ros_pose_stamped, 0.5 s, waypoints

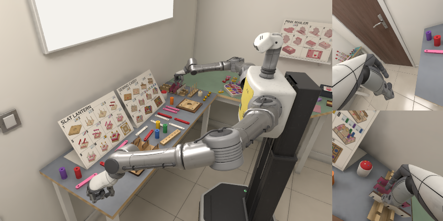R 538 -688 903, 0 0 -100, 93 -37 0, 5, tips 16 36 134, 17 66 135, 7 47 80, -11 43 72. L 702 548 973, 0 0 -100, -90 -43 0, 6, tips 17 -34 123, 18 -67 124, 7 -47 80, -11 -43 71. Base. Camera 384 1064 1720, 12 -84 -52, -99 -16 2
right_pose: {position: {x: 0.5376, y: -0.6877, z: 0.9033}, orientation: {x: 0.826, y: 0.563, z: -0.001, w: 0.001}}
right_gripper: {position: 0.0045}
right_thumb: {thumb_x: 0.0161, thumb_y: 0.0357, thumb_z: 0.1339}
right_index: {index_x: 0.0171, index_y: 0.0661, index_z: 0.1352}
right_middle: {middle_x: 0.0071, middle_y: 0.0467, middle_z: 0.0801}
right_ring: {ring_x: -0.0112, ring_y: 0.0431, ring_z: 0.0716}
left_pose: {position: {x: 0.7023, y: 0.5475, z: 0.9729}, orientation: {x: -0.845, y: 0.535, z: -0.003, w: 0.001}}
left_gripper: {position: 0.0064}
left_thumb: {thumb_x: 0.0170, thumb_y: -0.0345, thumb_z: 0.1227}
left_index: {index_x: 0.0182, index_y: -0.0672, index_z: 0.1240}
left_middle: {middle_x: 0.0067, middle_y: -0.0470, middle_z: 0.0799}
left_ring: {ring_x: -0.0108, ring_y: -0.0434, ring_z: 0.0709}
base: {forward: 0.0000, left: 0.0000, turn_left: 0.000}

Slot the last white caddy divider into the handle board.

right_pose: {position: {x: 0.5369, y: -0.6876, z: 0.8578}, orientation: {x: 0.826, y: 0.563, z: -0.001, w: 0.001}}
right_gripper: {position: 0.0041}
right_thumb: {thumb_x: 0.0163, thumb_y: 0.0356, thumb_z: 0.1339}
right_index: {index_x: 0.0170, index_y: 0.0662, index_z: 0.1352}
right_middle: {middle_x: 0.0071, middle_y: 0.0466, middle_z: 0.0798}
right_ring: {ring_x: -0.0112, ring_y: 0.0430, ring_z: 0.0717}
left_pose: {position: {x: 0.7023, y: 0.5475, z: 0.9729}, orientation: {x: -0.845, y: 0.535, z: -0.003, w: 0.000}}
left_gripper: {position: 0.0063}
left_thumb: {thumb_x: 0.0172, thumb_y: -0.0345, thumb_z: 0.1228}
left_index: {index_x: 0.0183, index_y: -0.0663, index_z: 0.1239}
left_middle: {middle_x: 0.0066, middle_y: -0.0473, middle_z: 0.0802}
left_ring: {ring_x: -0.0108, ring_y: -0.0434, ring_z: 0.0710}
base: {forward: 0.0000, left: 0.0002, turn_left: 0.000}
